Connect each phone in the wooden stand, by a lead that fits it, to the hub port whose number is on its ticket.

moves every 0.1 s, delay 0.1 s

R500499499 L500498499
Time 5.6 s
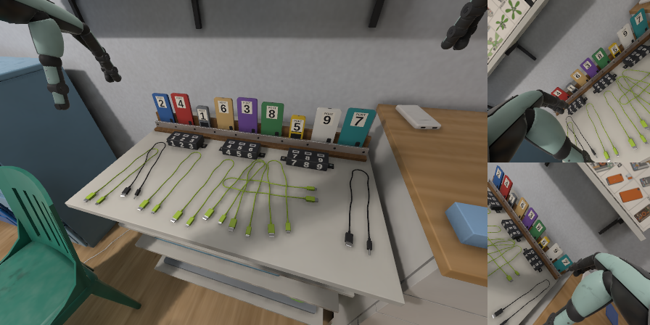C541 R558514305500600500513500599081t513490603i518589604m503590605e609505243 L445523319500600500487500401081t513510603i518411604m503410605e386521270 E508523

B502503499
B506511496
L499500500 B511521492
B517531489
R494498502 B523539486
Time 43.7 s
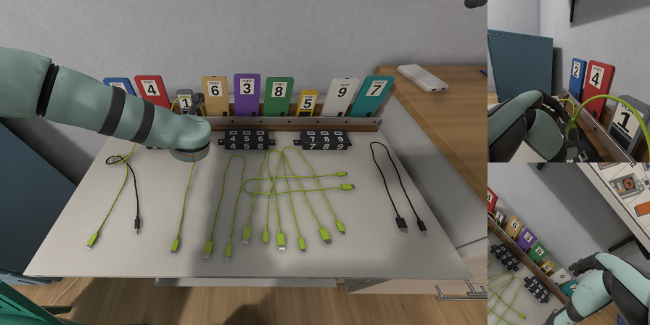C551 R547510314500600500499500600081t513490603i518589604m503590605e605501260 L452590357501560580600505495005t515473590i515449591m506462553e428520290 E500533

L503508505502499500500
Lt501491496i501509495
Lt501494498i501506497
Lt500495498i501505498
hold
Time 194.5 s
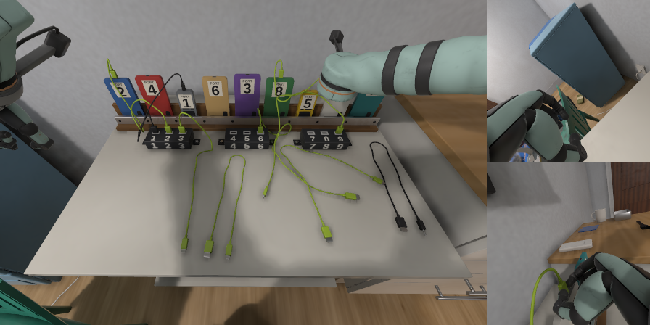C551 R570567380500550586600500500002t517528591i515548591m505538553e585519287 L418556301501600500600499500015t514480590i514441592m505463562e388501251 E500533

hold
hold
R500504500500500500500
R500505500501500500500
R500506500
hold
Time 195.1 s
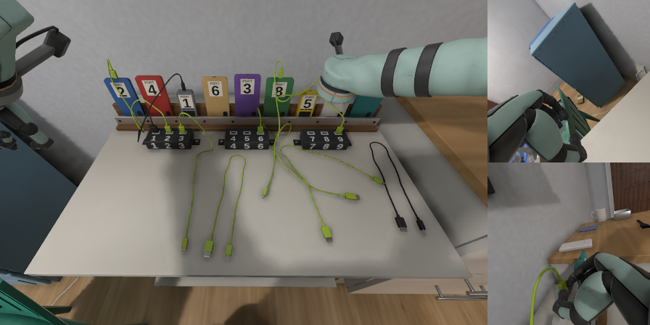C551 R570568380500549587600500500002t517528591i515548591m505538553e586520287 L418556301501600500600499500015t514480590i514441592m505463562e388501251 E500533

R500505501
R500505501t498517490
R500505501
R500505501
R500505501
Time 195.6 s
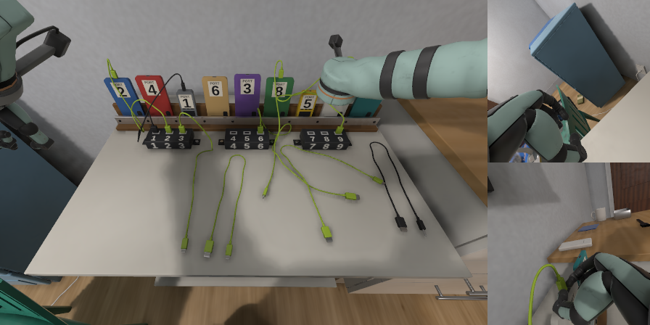C551 R570569380500549587600500500002t517528591i515548591m505538553e585520287 L418556301501600500600499500015t514480590i514441592m505463562e388501251 E500533

R500506501
hold
hold
hold
hold
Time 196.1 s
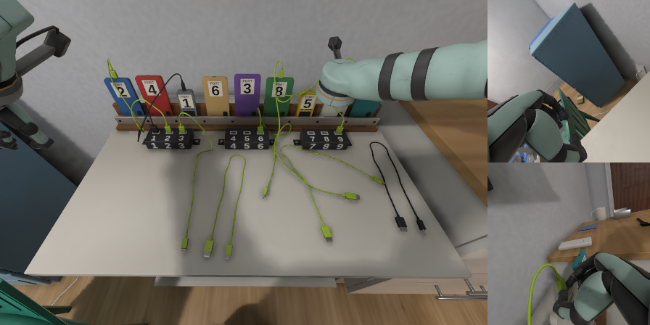C551 R570569380500549587600500500002t517528591i515548591m505538553e585521288 L418556301501600500600499500015t514480590i514441592m505463562e388501251 E500533

R500500500t499514492i503486491
Rt499506497i501494497e495499502
R500500501t500499500i500501500
R500500499t500499500
R500498489499500498500t500498500i499502500e499492498
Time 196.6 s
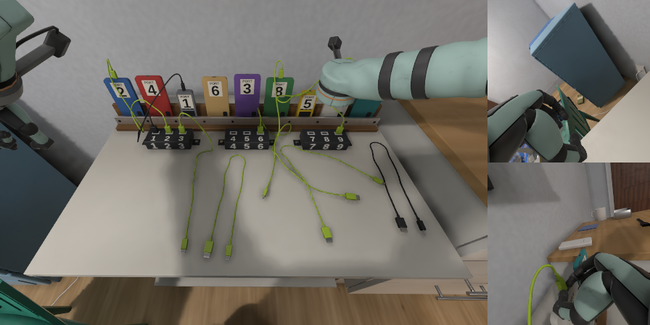C551 R570569380500550587600500500003t517527591i515548591m505538553e585520287 L418556301501600500600499500015t514480590i514441592m505463562e388501251 E500533

R500494477497499496500t500497500i499503500
R500490469493497490500t499494501i499507500m500499502
R500490466488496483500t498493501i499509500m500500505
R500491467485494481500t498496500m500500505
R499493469483493480500m500500505
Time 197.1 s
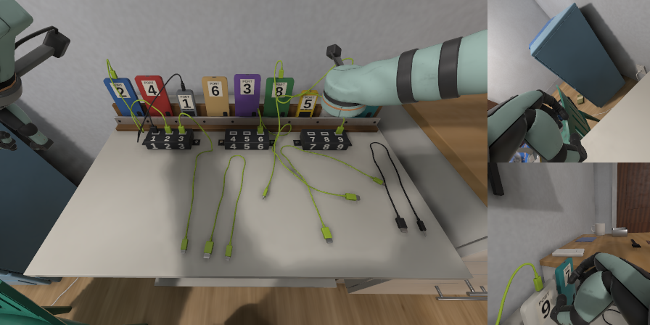C551 R570567368505558581599484506012t516521591i515555591m505537555e586510282 L418556300501600500600499500015t514480590i514441592m505463562e388501250 E500533

R499496470482492480500m500500504
R498499471482491481500m500499504e497486491
R498505472482491482500
R498510473482491483500m500500501
R497513474482490483500
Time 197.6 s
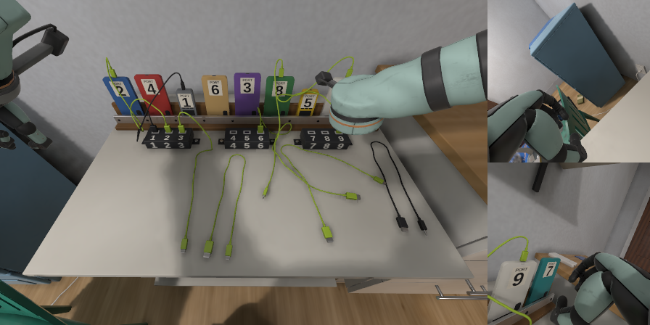C551 R569568349519579559582455534015t514520591i514559591m505536562e584499276 L418555300501600500600499500015t514480590i514441592m505463562e388500250 E500533

R496517475481489484500
R496519477480489485500
R496520477480489486500
R497519476480489488500
R496519476479488489500
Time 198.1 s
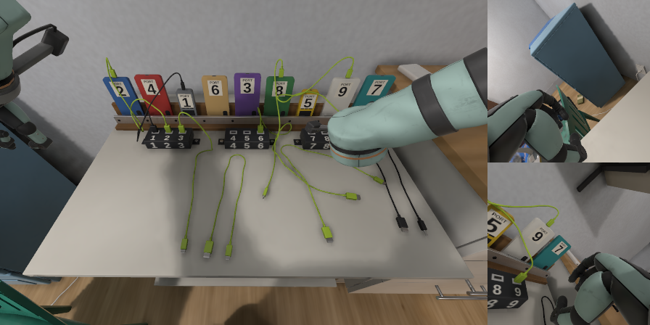C551 R568579336534588534557452567015t514520591i514559591m505537562e580496275 L418555300501600500600499500015t514480590i514441592m505463562e388500250 E500533

R497519476478488489500e499503503
R497519476478488490500e503506504
R497519476478488491500e507509505
R497519476478489492500e507511506
R497519478479489493500
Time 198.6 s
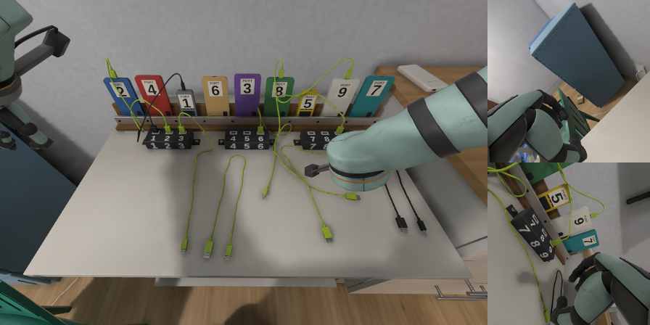C551 R566590322547588507531477592015t514520591i514559591m505537562e580498276 L418556300501600500600499500015t514480590i514441592m505463562e388501250 E500533

R497519479481490495500
R497517481487494497500
R498515484492497498500
R499508490
hold
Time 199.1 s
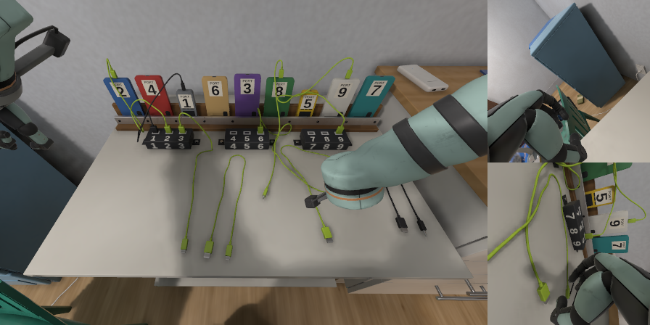C551 R565600312554583491517500599015t514520591i514559591m505537562e579501279 L418556300501600500600499500015t514480590i514441592m505463562e388501250 E500533

hold
hold
R500509499500500501500
R500519499
R501519499
R501514499
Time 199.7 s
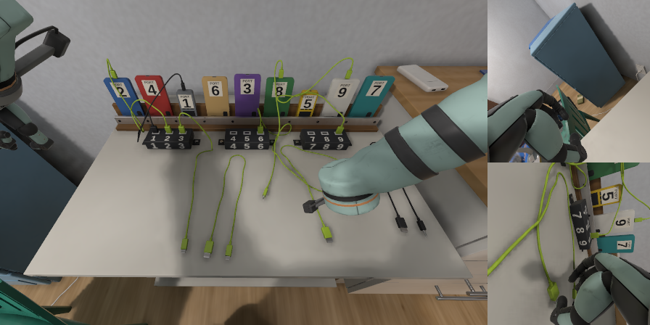C551 R565605311554584491517500599015t514520591i514559591m505537562e577505282 L418556300501600500600499500015t514480590i514441592m505463562e388501251 E500533

R501507499
hold
hold
R500499499
Rt500503500i500498501
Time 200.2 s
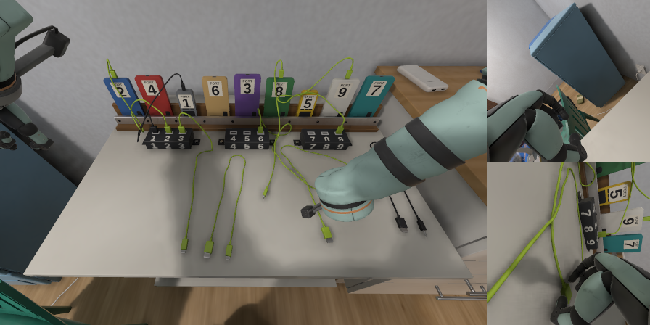C551 R565609311554584491517500599015t514520591i514559591m505537562e576508284 L418556300501600500600499500015t514480590i514441592m505463562e388501251 E500533

Rt500505500i500495501
hold
Ri501494500
Ri501494500
Rt501502500i501494500
Ri501494500
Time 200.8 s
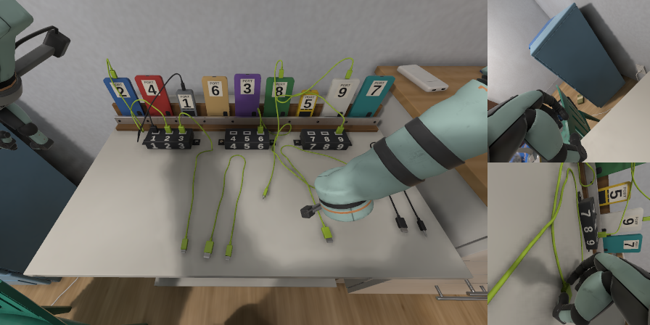C551 R565609311554584491517500599007t514525591i515552592m505537562e576508284 L418556300501600500600499500015t514480590i514441592m505463562e388501251 E500533

Rt500504498i501494497m500500499
Rt501511494i502489493m500500497
Rt501516491i503485489
R501498499501501501500t501512494i502489493m500500497
R501490498503503503500m500500497
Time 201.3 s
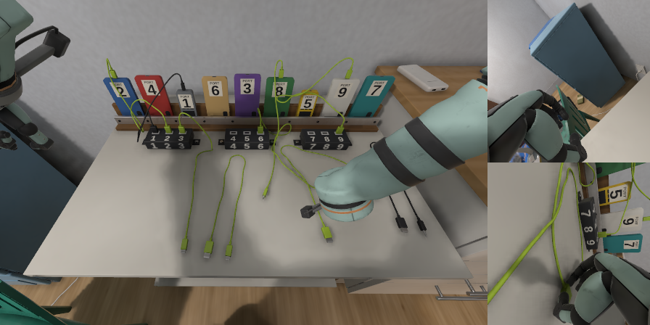C551 R565609311553584491517500598005t515526590i515550592m505537559e576508284 L418556300501600500600499500015t514480590i514441592m505463562e388501250 E500533

R501481499507505505500
R501477501512508509500t500507496i501494496m500500497
R501477504515511512500t500506497
R501478507516513513500m500500498
R501479510516514514500m500500498
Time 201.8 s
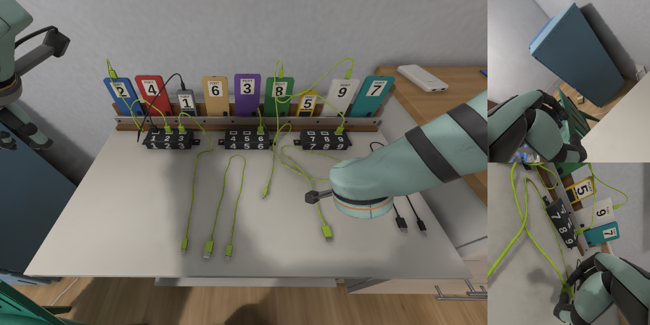C551 R564599313538592501533485593005t514526590i515550591m505537555e583503279 L418556300501600500600499500015t514480590i514441592m505463562e388501251 E500533

R500479512516514515500
R499480513515514516500t501507497m500501498
R499481514514514517500t501508496i502491495
R499483514513514517500t501510495i502490494
R499485515512514518500t501512494i502488493
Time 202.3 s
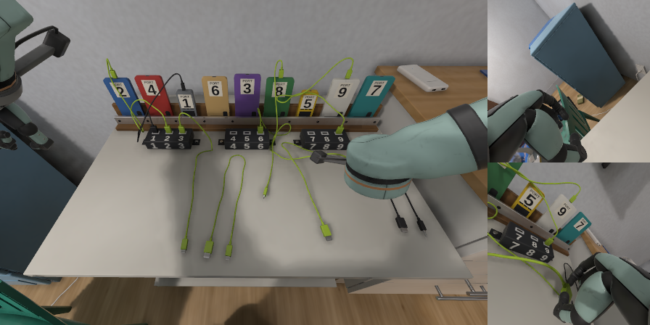C551 R563590320515597519560476576006t515526590i515550591m505538553e593502273 L418556300501600500600499500015t514480590i514441592m505463562e388501251 E500533

R498486517511514519500t502514493i503487492
R498488518510513519500t501515492i503485491
R498491518510513519500
R498495519510514519500t502517491i504483490
R498498519510514517500
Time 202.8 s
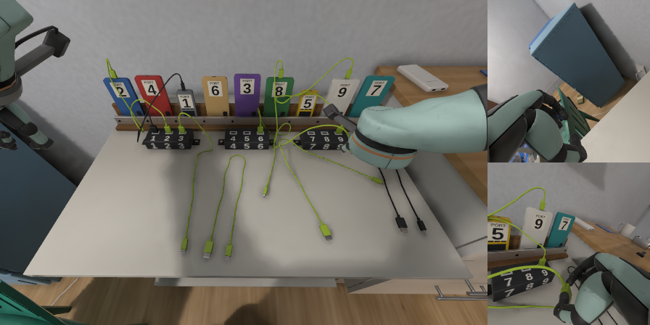C551 R561583332486590540586491550005t514526590i516550592m505538552e601507270 L418556300501600500600499500015t514480590i514441592m505463562e388501251 E500533

R498502518513515510500
R497505518517517504500
R497508517518518502500
R497511516518518501500
R498513515518516502500e465513525
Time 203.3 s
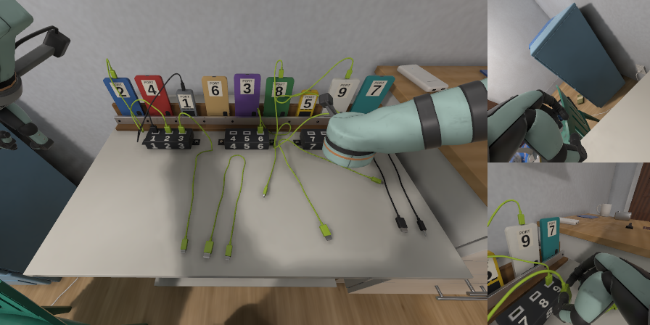C551 R560586344491573568598495519005t515526591i515550592m505538552e595513279 L418556300501600500600499500015t514480590i514441592m505463562e388501250 E500533

R499513514516513503500e465510520
R500512512511509502500e474512515
R500511509506505501500e483513511
R500506505t501516491i503485490
R501501500501500500500t501512494i503489493
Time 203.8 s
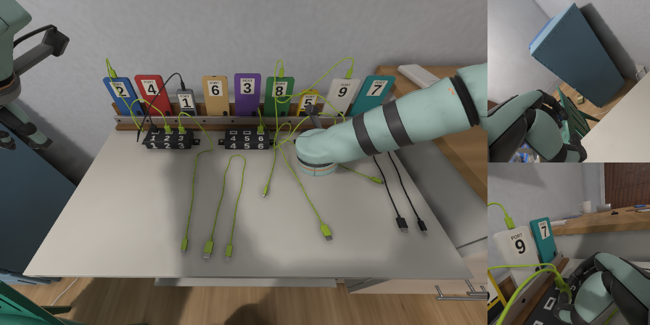C551 R559592351502557582600496500005t515526591i515550592m505538552e580519288 L418555300501600500600499500015t514480590i514441592m505463562e388500250 E500533

Rt500508496i501492495
R501498499
Rt502508497
hold
hold
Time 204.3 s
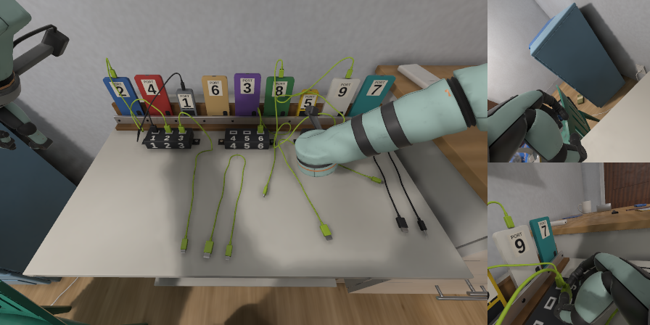C551 R559592351502556583600496500005t514526590i515550592m505538552e579519289 L418555300501600500600499500015t514480590i514441592m505463562e388500250 E500533

hold
R501498509500502504500
R501499518500504508500t501507497i502493497
R500501519500504509500
R500502515500503508500i502492496
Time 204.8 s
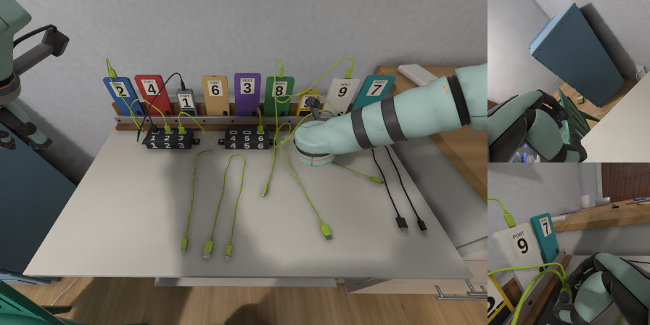C551 R560593357501557582600504496005t515526590i516550592m505538552e580521289 L418555300501600500600499500015t514480590i514441592m505463562e388501250 E500533

R501501507t501508496i501491495
R501499501500500501500t501507497i500492496
R500498499t501505498i500494497
hold
Rt500505498
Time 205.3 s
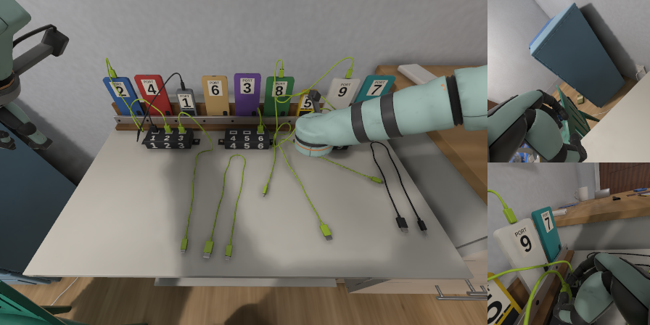C551 R559594360500557582599509494006t515525590i515550592m505538552e581524290 L418555300501600500600499500015t514480590i514441592m505463562e388500250 E500533

Ri501495498
R501498499501500499500
R501498499502499497500
R500499499503497494500
R500499499503497493500
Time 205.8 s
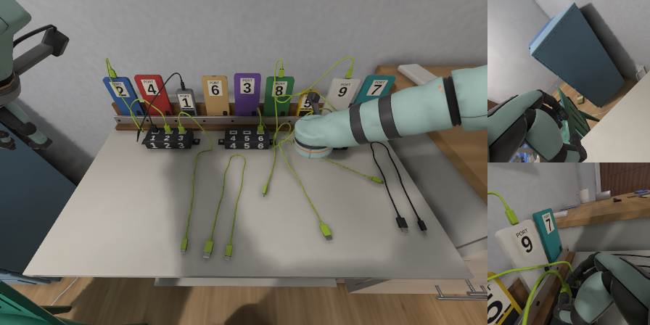C551 R560593360501555583600506495006t514525590i515550592m505538552e581524290 L418555300501600500600499500015t514480590i514441592m505463562e388500250 E500533

R501499499503498494500
R501500499502499496500
R500502499
R501502499
R501501499
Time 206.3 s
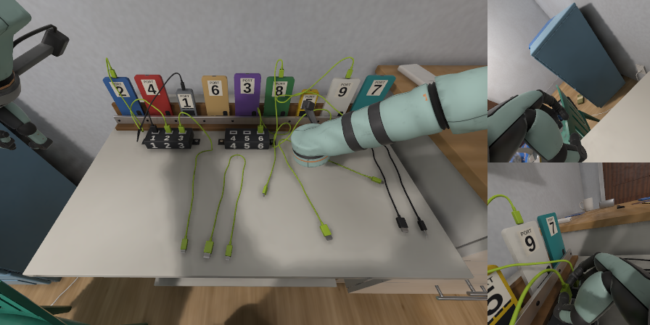C551 R560595360503552585600498498006t514525590i515550592m505538552e577524291 L418555300501600500600499500015t514480590i514441592m505463562e388500250 E500533

R501501500
R500501500
hold
Ri501494497
Rt501506498i501493497
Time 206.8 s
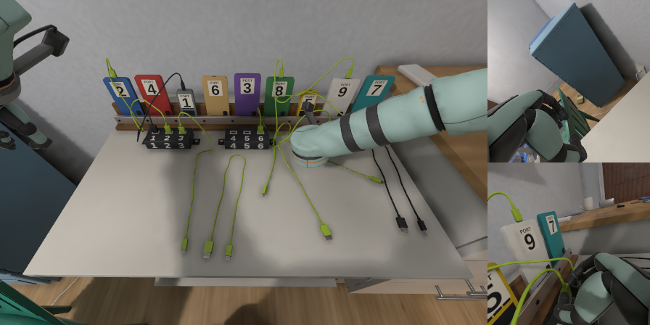C551 R560595361503552585600498498006t515526590i515550592m505538552e577525291 L418555300501600500600499500015t514480590i514441592m505463562e388501250 E500533

Rt501507497i501492496
R501500499t501511496i502489494m500500501
R501503499t502516492i503485490
R500505499t502518491i504483489
R500505500
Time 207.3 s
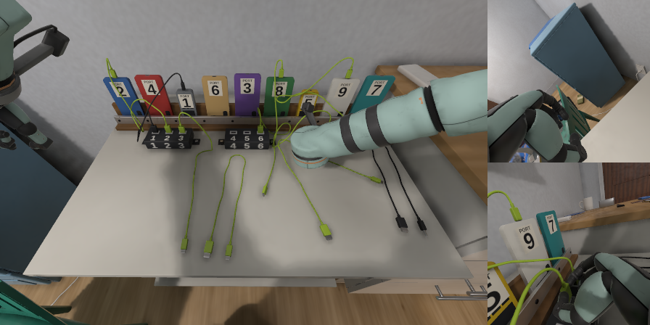C551 R560596361503552585600498498005t515526590i515550592m505538553e577526291 L418555300501600500600499500015t514480590i514441592m505463562e388501250 E500533

R500504500t501517491m500500499
R500504500
R500504500
R500504500
hold
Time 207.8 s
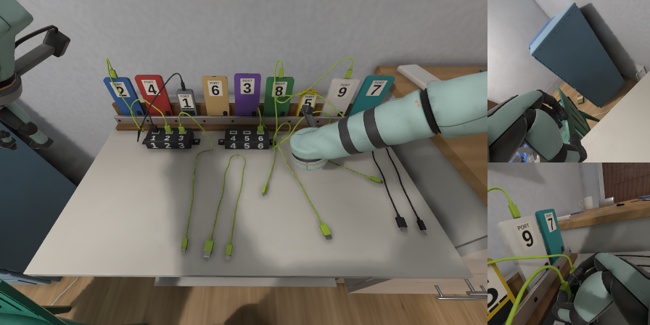C551 R560597361503552585600498498005t517526590i515550592m505538552e577527292 L418556301501600500600499500015t514480590i514441592m505463562e388501251 E500533

R500503500
R500503500
R500504500
hold
hold
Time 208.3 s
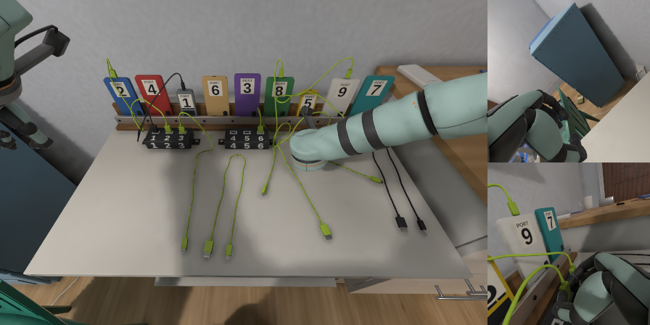C551 R560598361503552585600498498005t517526590i515550592m505538552e577527292 L418556301501600500600499500015t514480590i514441592m505463562e388501251 E500533

R500499500t499516492i503484490
Rt499507497i501492496
Rt500499500i499500500
R500499498i499501500
R500496489499500500500t500498500i500502500
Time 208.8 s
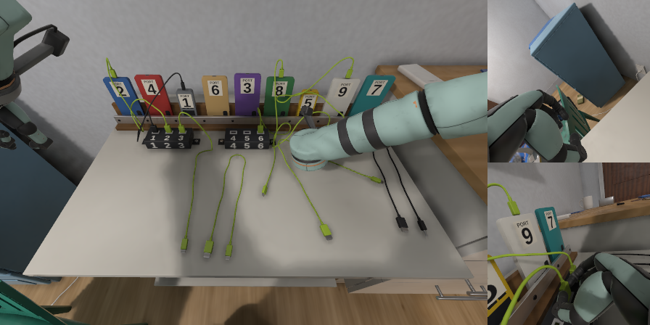C551 R560598361503552585600498498006t517525590i515550592m505538552e577527292 L418555300501600500600499500015t514480590i514441592m505463562e388500250 E500533

R500492478496500499500t500497500i500502500
R499486469488499498500t499495500i499506500m500499502
R498482465480499497500t498496500i499507499m500500505
R496481464476499497500t498498500m500500505
R494481465474499497500i500503500m500500505
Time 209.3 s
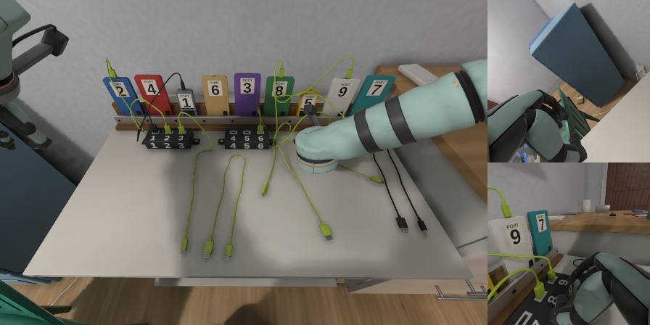C551 R559593346504569572600494500015t516520590i514557591m505537556e580518288 L418555300501600500600499500015t514480590i514441592m505463562e388500250 E500533

R492481467473499496500t499500500m500500505
R490482467473498496500m500499504
R490485467473498497500
R490487467473498498500
R490493467473498498500m500500501
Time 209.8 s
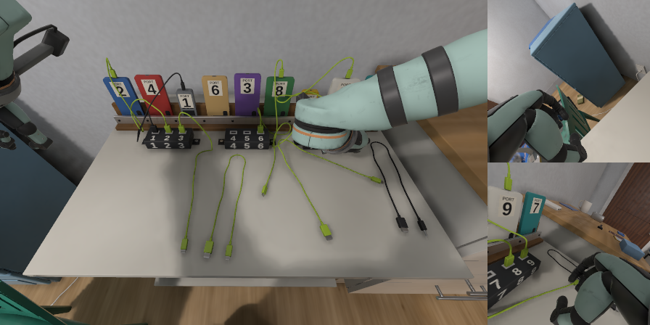C551 R554585326507595531599490508015t514520590i514559592m505536562e580505281 L418555300501600500600499500015t514480590i514441592m505463562e388500250 E500533

R490500466473498498500
R490507467473498499500
R489512468473498499500
R490515467473498499500
R490516467473498500500
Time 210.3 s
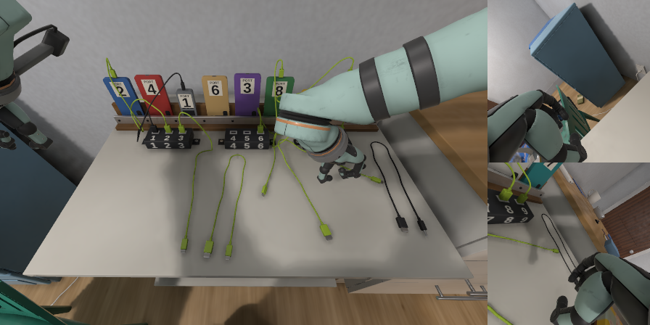C551 R549589307511598482598492517015t514520590i514559592m505536562e575503282 L418555300501600500600499500015t514480590i514441592m505463562e388500250 E500533

R491517469475498500500
R492517472478498501500
R494516478485499501500
R496514483492500500500
R498508490
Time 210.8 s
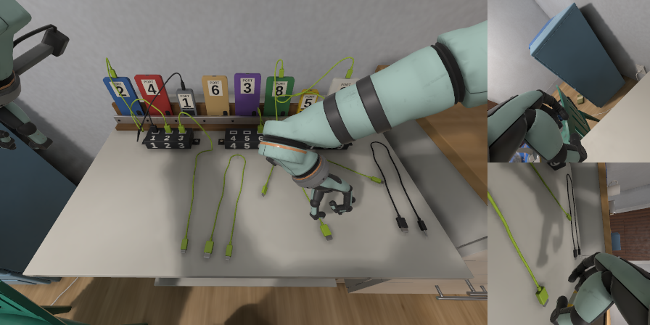C551 R544598292512585448598499522015t514520590i514559592m505536562e569511288 L418555300501600500600499500015t514480590i514441592m505463562e388500250 E500533

R500502496
hold
hold
R501510499500499501500
R502520499
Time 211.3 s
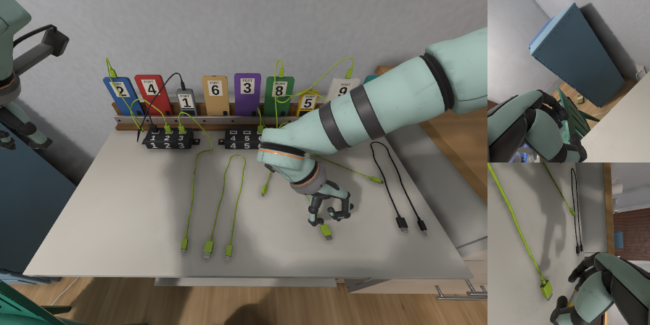C551 R544600290512584447598500522015t514520590i514559592m505536562e568514289 L418555300501600500600499500015t514480590i514441592m505463562e388501250 E500533

R502520499
R501515500
R500507499
hold
R501500499
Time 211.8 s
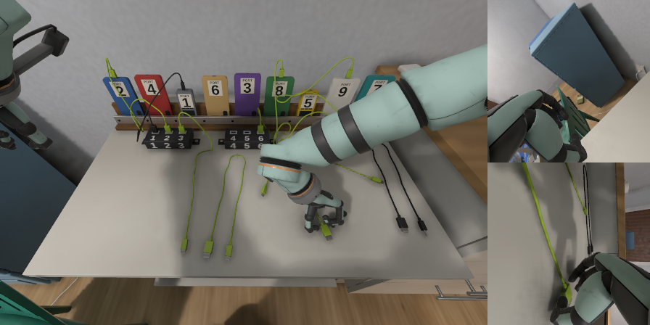C551 R544608290512584447597500522015t514520590i514559592m505536562e567520292 L418555300501600500600499500015t514480590i514441592m505463562e388500250 E500533

hold
Rt500503500i500497500
Rt500505500i500495500
hold
Ri501495500
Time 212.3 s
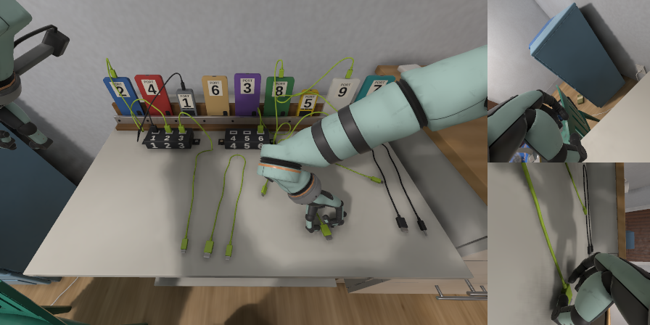C551 R544609290512584447597500522011t514523590i514556591m505536562e567520292 L418555300501600500600499500015t514480590i514441592m505463562e388501250 E500533

Ri500495500
Rt500502500
Ri500496500
Rt501503500i501496500
Rt500500499i500498499
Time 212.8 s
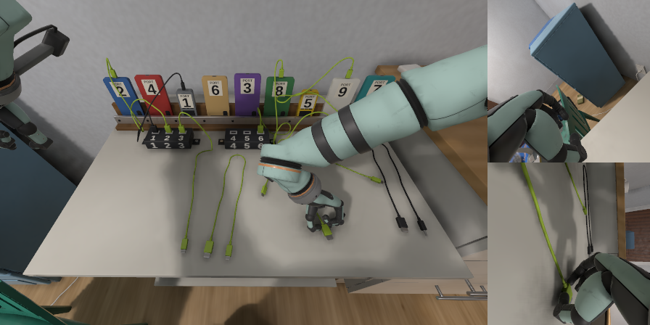C551 R544609290512584447597500522006t514525590i515552591m505536562e567520292 L418555300501600500600499500015t514480590i514441592m505463562e388501250 E500533

Rt501504498i501495498m500500498
Rt501508496i501492496m500500497
Rt501509496i501491496
R500497499501499500500t501510496i502490496m500500497
R500486499504499502500
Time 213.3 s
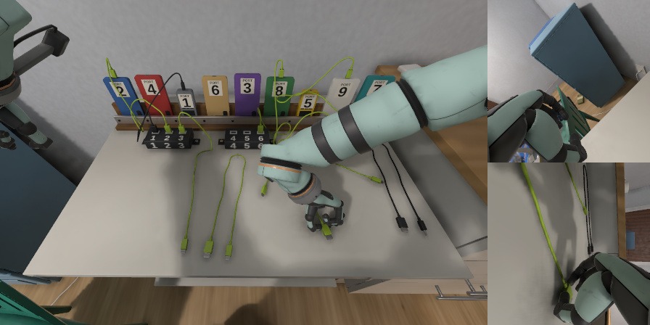C551 R544609290512584447597500523005t514526590i515551591m505536560e567520292 L418555300501600500600499500015t514480590i514441592m505463562e388501250 E500533

R501474501508499504500t501509496i502491496m500500497
R504468509515498507500t501508497i501493496
R506468519521496509500t501506498i501494497m500500497
R507470527524496510500t501505498
R507473532525496510500i500495498m500500498
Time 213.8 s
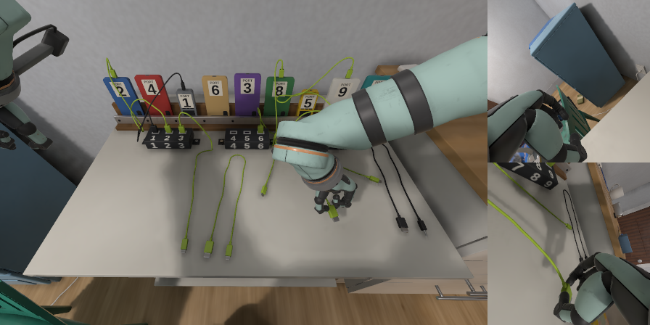C551 R545595298503596472596505528005t515526590i516551592m505536555e576509285 L418555300501600500600499500015t514480590i514441592m505463562e388501250 E500533

R507476534526495509500m500501498
R507479534526495508500t500506497i500494497
R508484535526496508500t500507497i501493496
R508488537527496508500t501508497i502492496
R507492539528496507500t501509496i502491495
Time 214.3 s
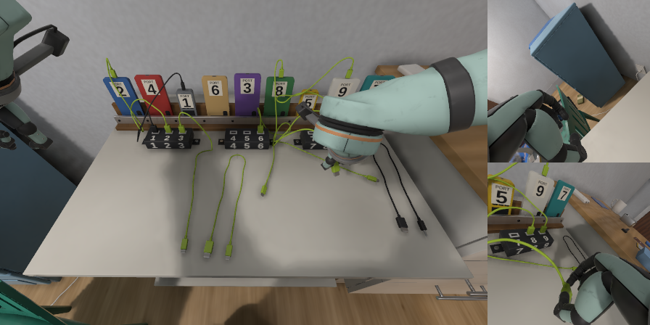C551 R548585317488598515592506538005t514526590i515550592m505537553e590503275 L418555300501600500600499500015t514480590i514441592m505463562e388501250 E500533

R507494540527498506500t501510495i502490494
R506497540524506503500
R504499540521516500500t502511495i502489494
R501505539520520500500
R499513536520520502500
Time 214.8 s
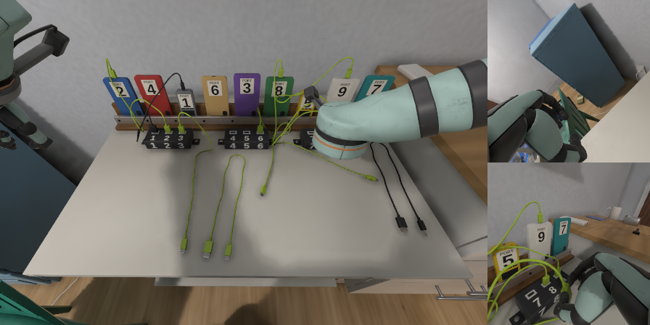C551 R551582341484580558595496531005t515526590i516550591m505537553e589508279 L418555300501600500600499500015t514480590i514441592m505463562e388501250 E500533

R497520532520518503500
R496523528518515503500e463532524
R497522521512509502500e469526517
R497517514506504501500e480519510
R498509506
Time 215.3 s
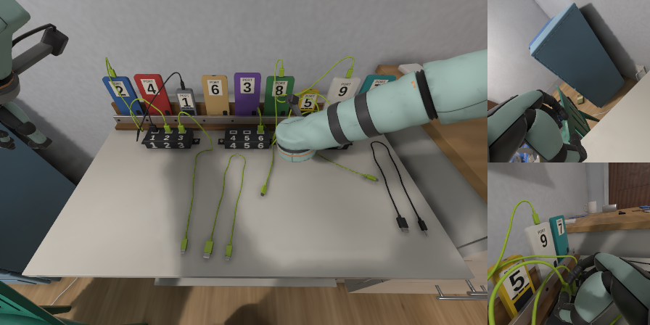C551 R550592359502557582600495500005t515526590i517550591m505537553e572521291 L418555300501600500600499500015t514480590i514441592m505463562e388501250 E500533

hold
Rt501510496i499491496
Rt501506497i499494497
Rt501505498i500495498
hold
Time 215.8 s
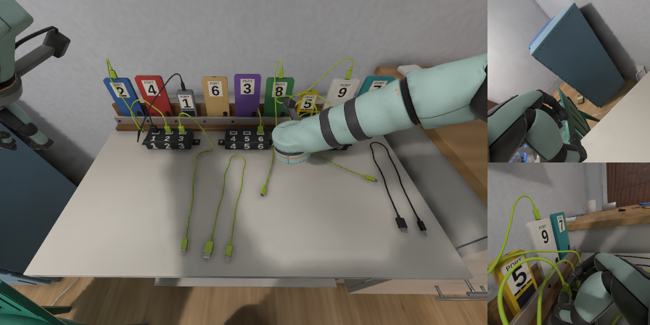C551 R550594361503556583600496500005t515526591i515550592m505537553e569524292 L418556300501600500600499500015t514480590i514441592m505463562e388501250 E500533

hold
hold
R500500499
R500501499
R500501499
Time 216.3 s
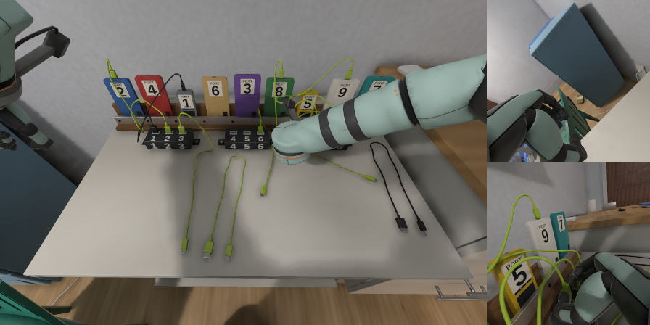C551 R550595361503556583600496500005t515526591i515550592m505537553e569524293 L418556300501600500600499500015t514480590i514441592m505463562e388501250 E500533

R501502499
R501502499
R500502500
hold
R501501500t500507498i501494497
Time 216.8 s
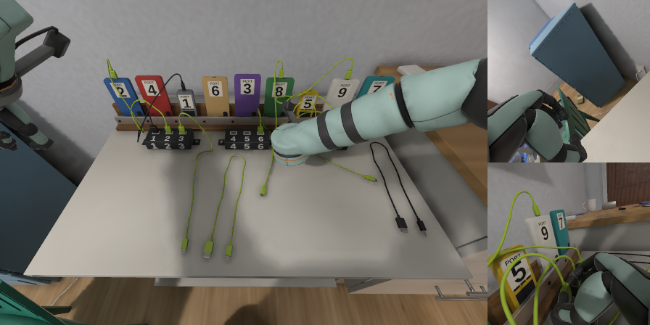C551 R549596361503556583600496500005t515526590i515550592m505537553e569526293 L418556300501600500600499500015t514480590i514441592m505463562e388501251 E500533

Rt500508497i501493496
Rt500509496i501492495
Rt500510496i502491495
Rt500511495i502490494
R501501499501500500500t501516492i503486491
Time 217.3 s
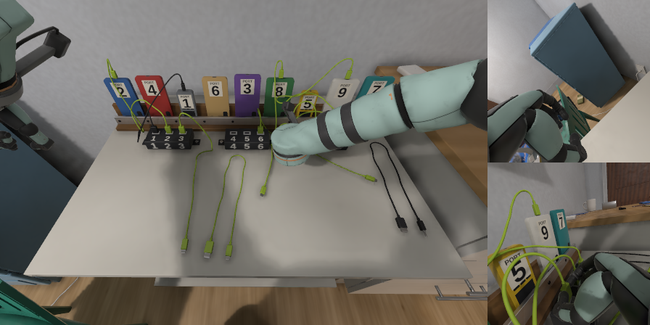C551 R550596361503556583600496500005t515526590i515550591m505537553e569526293 L418556301501600500600499500015t514480590i514441592m505463562e388501251 E500533

R501503499502500501500t501518491i503484490
R500505499502500501500
R500505499
Ri503483489
R501504500
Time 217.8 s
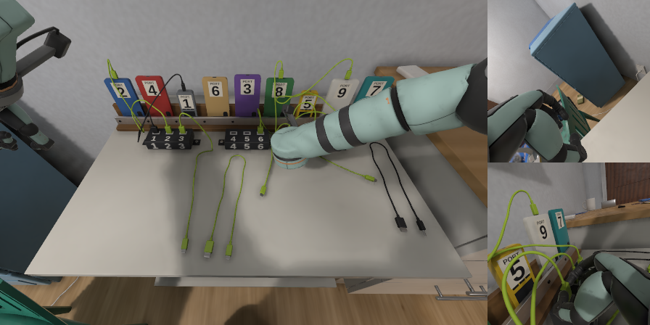C551 R549597361502554584600496500005t516527590i516551591m505537553e569527294 L418556301501600500600499500015t514480590i514441592m505463562e388501251 E500533

R501505500
hold
R501503500
R501503500
R500504500
